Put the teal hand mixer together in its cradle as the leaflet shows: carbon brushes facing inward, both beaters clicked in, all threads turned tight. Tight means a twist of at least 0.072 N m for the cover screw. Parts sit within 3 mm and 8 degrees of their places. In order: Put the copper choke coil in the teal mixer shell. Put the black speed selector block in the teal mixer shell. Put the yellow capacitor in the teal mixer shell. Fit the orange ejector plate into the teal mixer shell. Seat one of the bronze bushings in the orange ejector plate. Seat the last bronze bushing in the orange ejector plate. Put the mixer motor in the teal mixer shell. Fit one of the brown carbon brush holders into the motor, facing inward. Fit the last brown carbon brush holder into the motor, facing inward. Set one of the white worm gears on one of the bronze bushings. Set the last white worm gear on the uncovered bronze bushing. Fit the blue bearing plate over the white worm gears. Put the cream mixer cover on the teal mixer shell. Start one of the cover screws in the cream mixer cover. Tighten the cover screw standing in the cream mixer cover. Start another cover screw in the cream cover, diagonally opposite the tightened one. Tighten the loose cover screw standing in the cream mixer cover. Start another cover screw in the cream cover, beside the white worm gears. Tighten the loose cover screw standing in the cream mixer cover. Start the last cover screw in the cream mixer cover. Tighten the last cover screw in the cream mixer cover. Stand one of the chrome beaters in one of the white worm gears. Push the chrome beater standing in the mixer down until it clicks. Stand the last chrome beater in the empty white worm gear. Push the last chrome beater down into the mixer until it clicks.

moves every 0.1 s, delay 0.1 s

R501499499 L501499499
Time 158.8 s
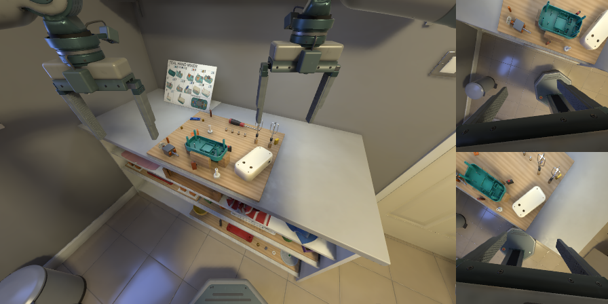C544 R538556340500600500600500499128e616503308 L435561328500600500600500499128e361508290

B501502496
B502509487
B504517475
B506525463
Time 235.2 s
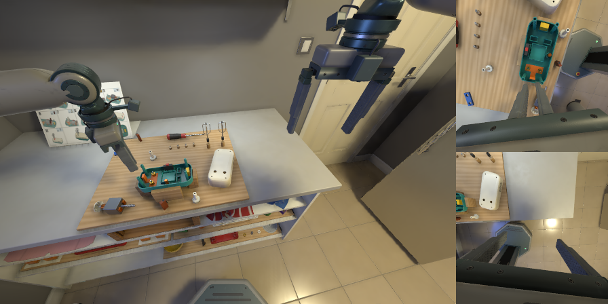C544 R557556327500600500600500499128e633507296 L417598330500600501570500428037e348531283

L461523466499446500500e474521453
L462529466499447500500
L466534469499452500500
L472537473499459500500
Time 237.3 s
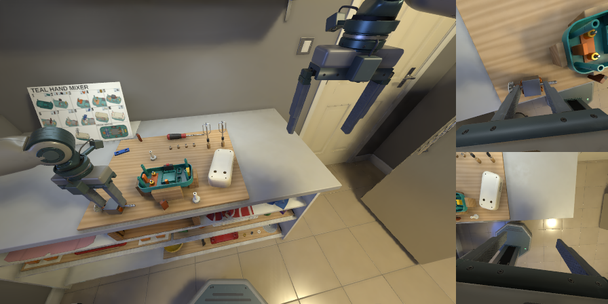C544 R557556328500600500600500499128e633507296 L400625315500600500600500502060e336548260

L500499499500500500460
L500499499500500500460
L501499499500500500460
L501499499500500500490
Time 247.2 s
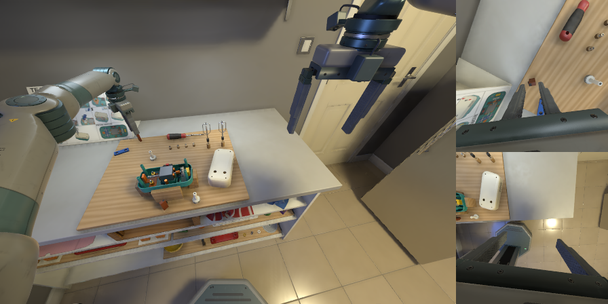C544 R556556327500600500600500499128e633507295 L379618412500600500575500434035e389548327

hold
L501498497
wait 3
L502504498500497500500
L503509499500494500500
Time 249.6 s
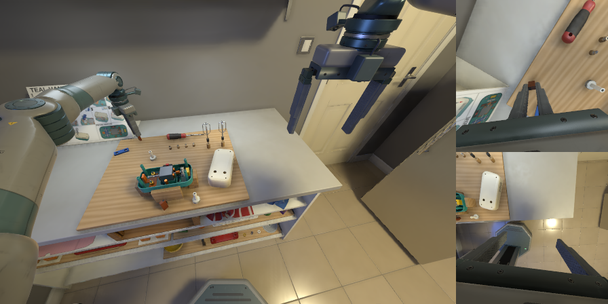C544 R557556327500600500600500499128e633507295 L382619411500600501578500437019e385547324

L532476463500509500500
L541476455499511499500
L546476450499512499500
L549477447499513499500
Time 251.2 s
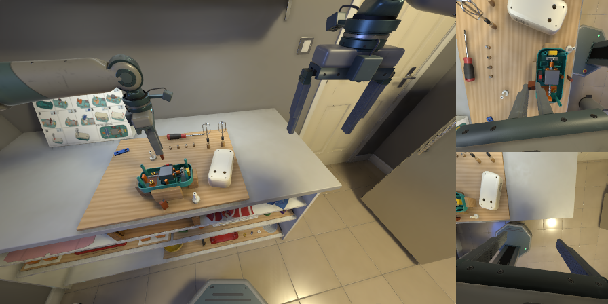C544 R556556327500600500600500499128e633507296 L441596348500600501532501405019e367526306

L542495455499512500500
L535501462499510500500
L525508473499507499500
L514514485
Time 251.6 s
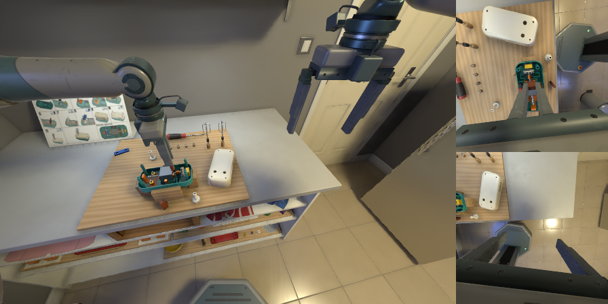C544 R556556327500600500600500499128e633507296 L453595336500600501520501402019e372524310

L506514493
hold
hold
hold
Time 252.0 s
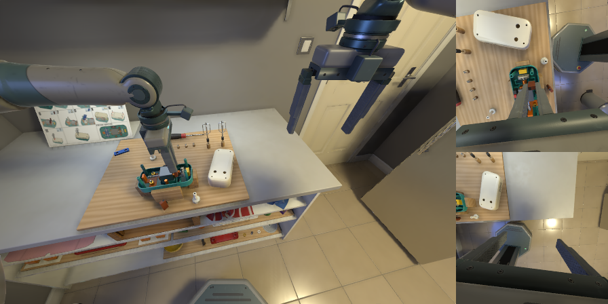C544 R556556327500600500600500499128e633507295 L454599334501600500519500402019e372526311

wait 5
L499500500
hold
hold
hold
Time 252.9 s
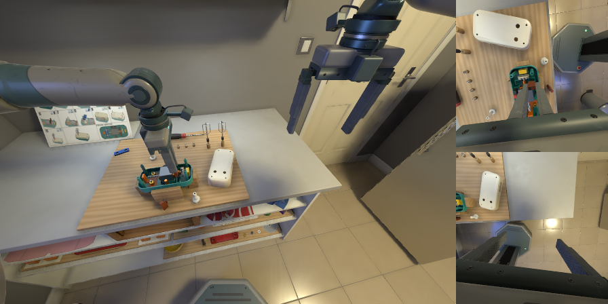C544 R556556327500600500600500499128e633507295 L454599334501600500519500402019e372526311

L499504499
L499509499
L500512499
L500512500e502505503
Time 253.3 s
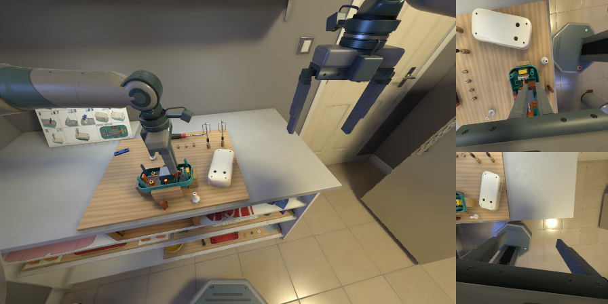C544 R556556327500600500600500499128e633507296 L454602335500600500519500402019e372528312

L500511499e502502502
L500509499e502502502
L500508499e501504502
L500507499e502507503
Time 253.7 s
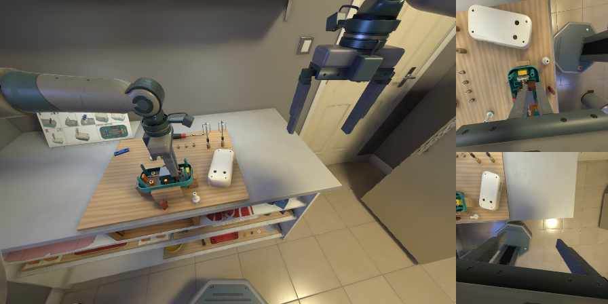C544 R556556327500600500600500499128e633507295 L454605335500600500519500402019e372528312

L500509499e501508503
L500510499e501508503
L500509499
L500506499
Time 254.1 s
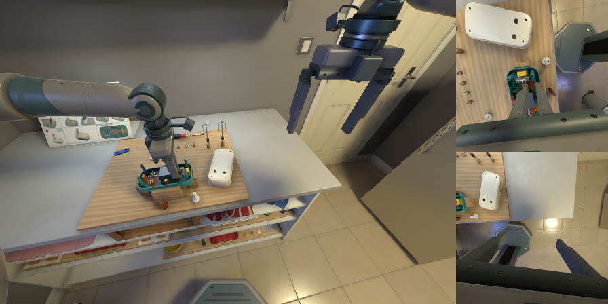C544 R556556327500600500600500499128e633507296 L454608335500600500519500402019e372531313

L499504499
hold
hold
hold
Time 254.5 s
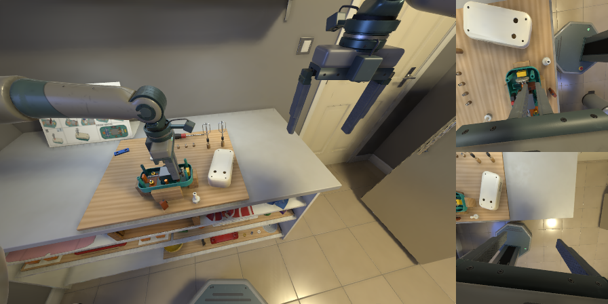C544 R556556327500600500600500499128e633507296 L454609335501600500519500402019e372531313

L499501499500500501510
L499501499500500501505
hold
hold
L500498499
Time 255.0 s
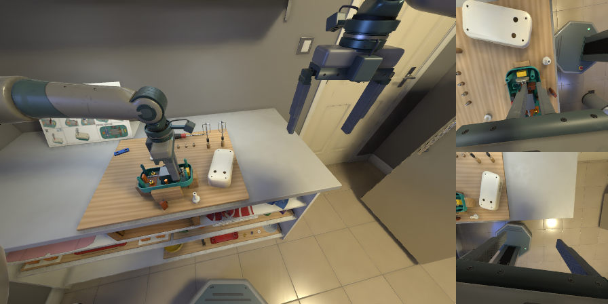C544 R556556327500600500600500499128e633507295 L454609335500600500519500402024e372531313

L500491499
L500483498500501500500
L498477494500506500500
L495476488500513500500
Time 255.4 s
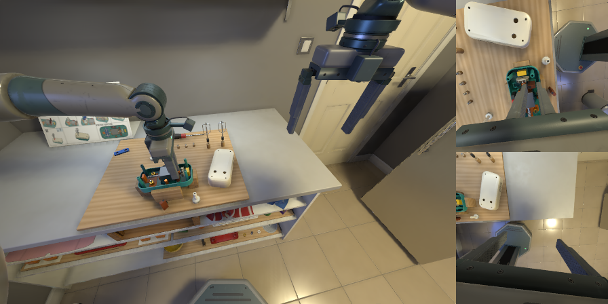C544 R556556327500600500600500499128e633507295 L454606334500600500517500402024e372529312

L490482479500524500500
L486491472500533500500e484500485
L483501466500540500500e480506483
L482509463500544500511e479511483
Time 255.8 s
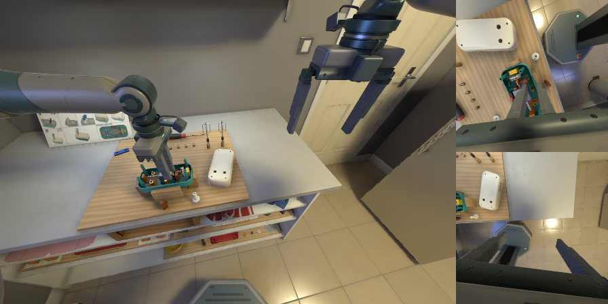C544 R556556327500600500600500499128e633507295 L450602327500600500486500401024e367528308

L483517465500542500500e481516485
L485523469500537500500
L489526477500528500500
L493525484499518500500
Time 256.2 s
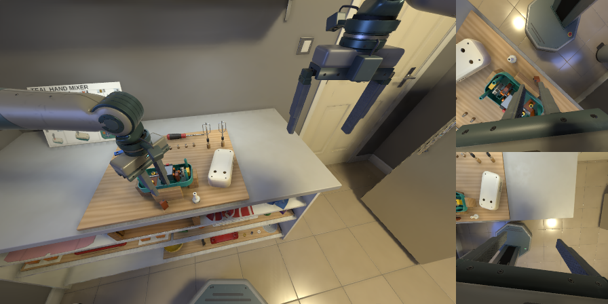C544 R557556327500600500600500499128e633507296 L445609317500600501444501417035e362534303

L497518491499510500500
hold
hold
hold
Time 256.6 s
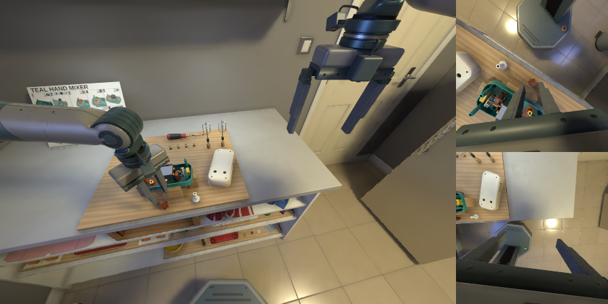C544 R556556327500600500600500499128e633507296 L444613315500600500439500421035e361537303

hold
L501499498
L502500497
L502505497
L501512498
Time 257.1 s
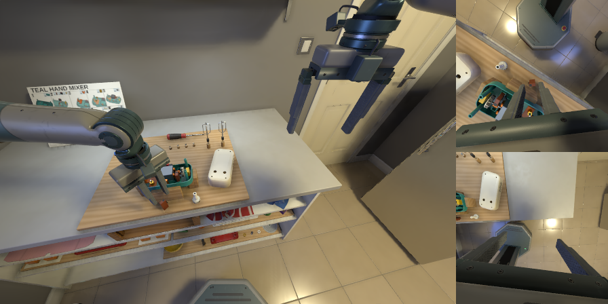C544 R556556327500600500600500499128e633507296 L445614315500600500439500421035e361537304

L500518498
L500520498
L500520499
L501517499
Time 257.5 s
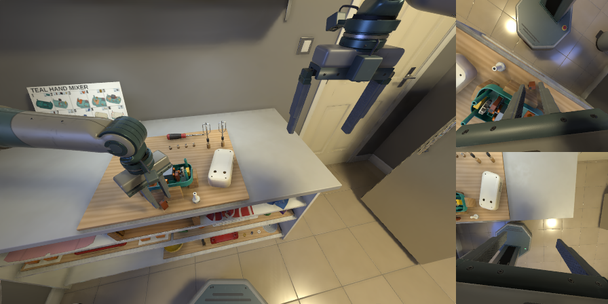C544 R556556327500600500600500499128e633507296 L445620314500600500439500421035e361541305

L501514499
L500510499
L500506499
hold
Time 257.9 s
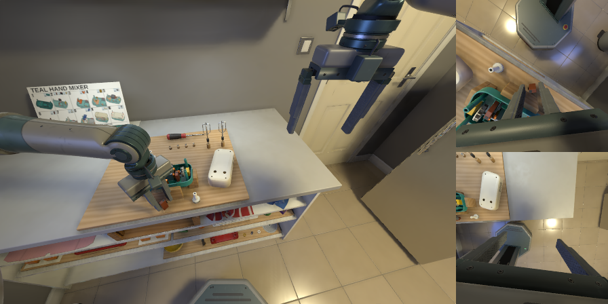C544 R556556327500600500600500499128e633507296 L445623314500600500439500421035e361544305

hold
L500500499501500500465
hold
hold
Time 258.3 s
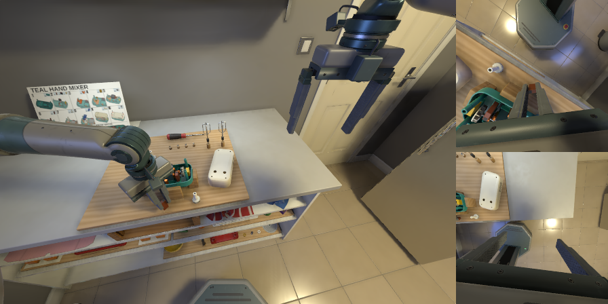C544 R556556327500600500600500499128e633507296 L445624315500600500439500421019e361544305

hold
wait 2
L500490499
L500478499e501484498
L498463499
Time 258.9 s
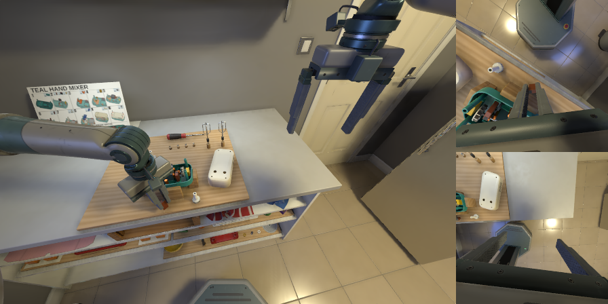C544 R556556327500600500600500499128e633507295 L445620314500600501439501421019e361542305

L494453498
L478453497
L460460496
L444479495
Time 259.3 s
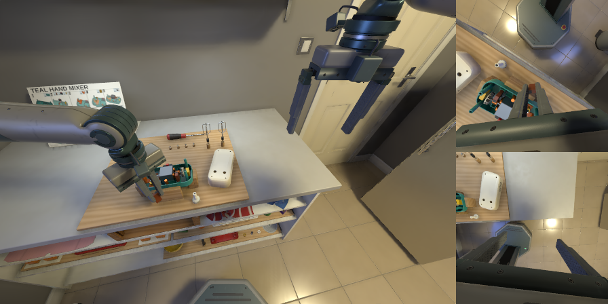C544 R556556327500600500600500499128e633507295 L439607314500600501439501421019e355535297

L437499494
L440518495
L449530496
L463535497e481522464
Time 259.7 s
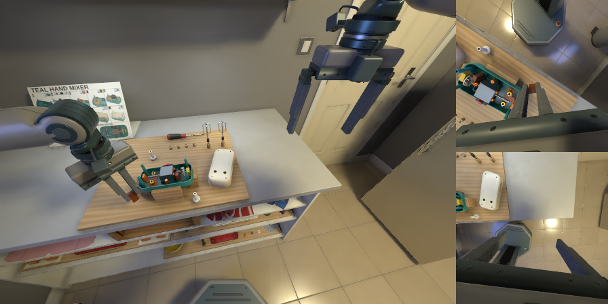C544 R557556328500600500600500499128e633507296 L421610313501600500439501421019e343543278

L476535497e489516477
L487529498
L494523498
L498518499
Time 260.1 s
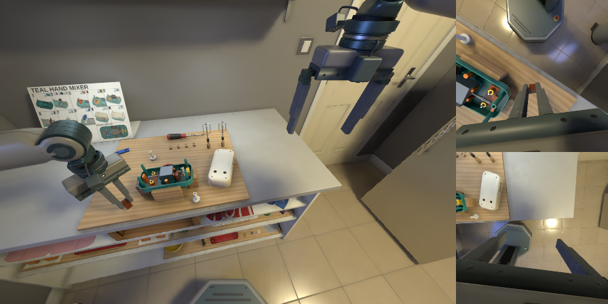C544 R557556328500600500600500499128e633507296 L414621313500600500439500421019e340547271

L500514499
L500509499
hold
hold
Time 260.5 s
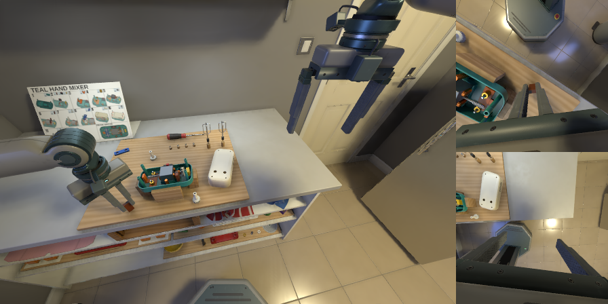C544 R556556328500600500600500499128e633507296 L414624313500600501439501421019e340548272

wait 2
L501500499
L501500499500500500514
L501499499
hold
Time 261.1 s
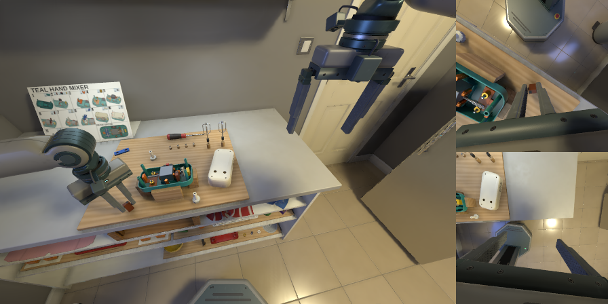C544 R557556328500600500600500499128e633507296 L414624313500600501439500421033e340548272

hold
hold
L500495499
L500490499
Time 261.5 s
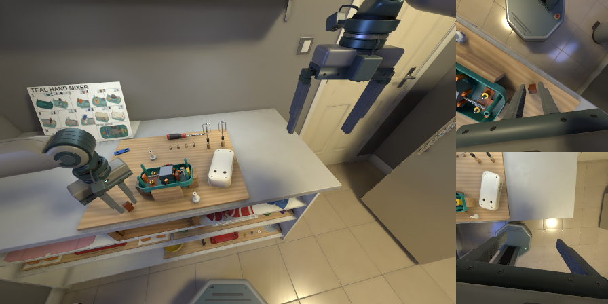C544 R556556328500600500600500499128e633507296 L414623313500600501439501421033e340548272

L500483499
L500476499
L501470499
L501468499
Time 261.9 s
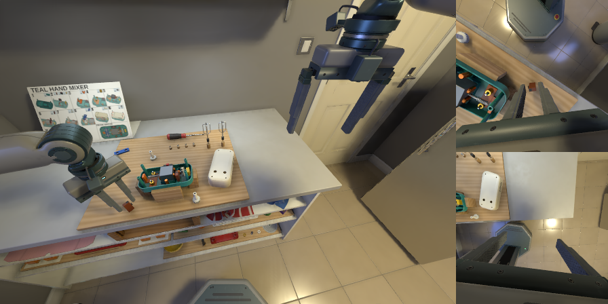C544 R557556328500600500600500499128e633507296 L414618313500600501439501421033e340546271

L501475498
hold
hold
hold
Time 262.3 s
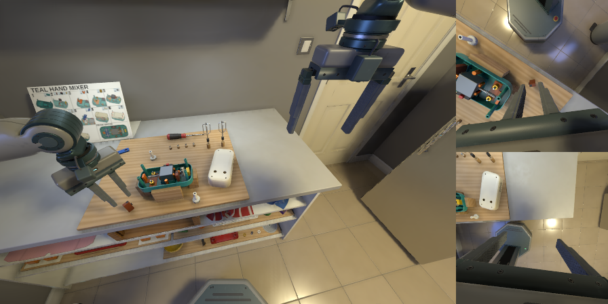C544 R557556328500600500600500499128e633507296 L414611313500600501439501421033e340544271

hold
hold
L500499500500491500500
L500500500500480500500
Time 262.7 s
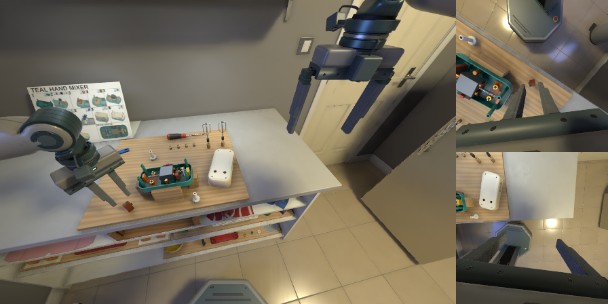C544 R557556328500600500600500499128e633507296 L414611313500600501441501420033e340544271

L500501500500467500500e500498501
L500502499500458500500
L500502499500451500500
L499503499500446500503
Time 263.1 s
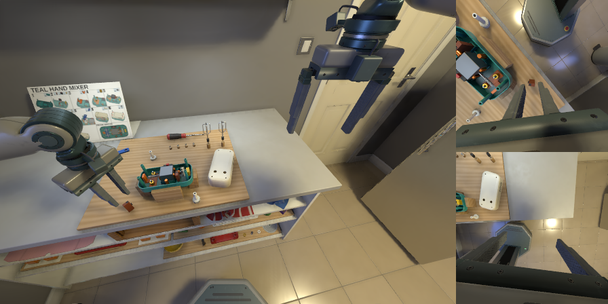C544 R557556328500600500600500499128e633507296 L414612313500600501485501401033e340544271

L499503499500444500500
L499503500500443500500e500499501
L500503500500443500500
L500503500500442500500
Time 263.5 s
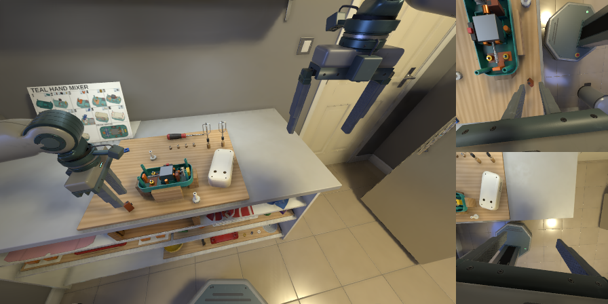C544 R557556328500600500600500499128e633507296 L414613313500600500539500408036e340544271

L500503500500442500500
L500503500500442500500e500499501
L499504500500443500500
L500504500500443500500
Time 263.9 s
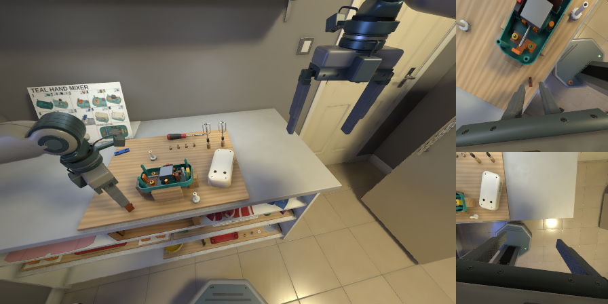C544 R557556328500600500600500499128e633507296 L413614313500600500586500450036e340544271

L500504499500443500500
L500504499500442499500
L500503499500442499500e501499500
L499503500500443500500
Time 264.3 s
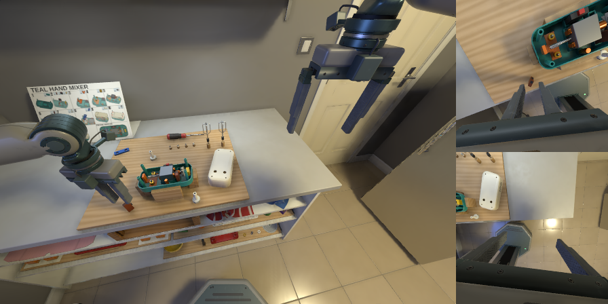C544 R557556328500600500600500499128e633507296 L413616314500600500599500511036e340545270

L499503500500445500500
L500504499500447500500
L500504499500454500500
L500503499500462500500
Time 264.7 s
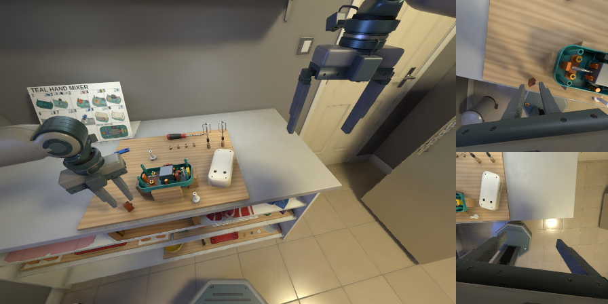C544 R557556328500600500600500499128e633507296 L413617314500600500577500564036e340545270

L500502500500475500500
hold
hold
L501499499
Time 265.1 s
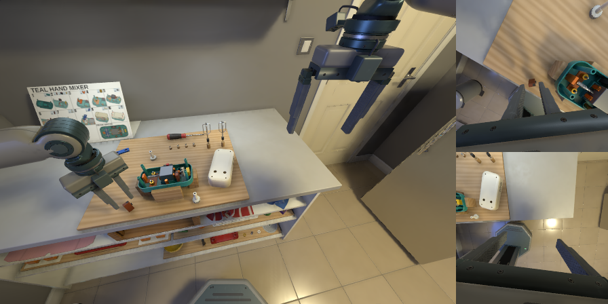C544 R557556328500600500600500499128e633507296 L413618314500600500561500579036e340546270

hold
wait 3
L500504499
L500509498501502500500
L500513498
